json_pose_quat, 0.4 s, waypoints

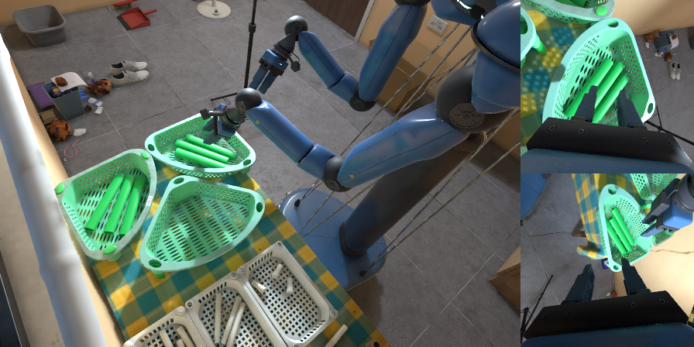R 429 -228 211, 42 43 -80, 57 56 60, 50. L 575 -44 141, 53 -12 -84, 18 -95 25, 38. Base. Camera 457 650 922, -7 -58 -81, -99 -6 13
{"right": {"position": [0.429, -0.228, 0.211], "rotation": [0.120, 0.364, 0.875, 0.295], "gripper": 0.050}, "left": {"position": [0.575, -0.044, 0.141], "rotation": [0.098, 0.952, 0.124, 0.264], "gripper": 0.038}, "base": [0.000, 0.000, 0.000]}

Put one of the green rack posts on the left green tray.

{"right": {"position": [0.430, -0.228, 0.210], "rotation": [0.120, 0.365, 0.875, 0.295]}, "left": {"position": [0.603, -0.108, 0.101], "rotation": [0.059, 0.935, -0.111, 0.331]}}
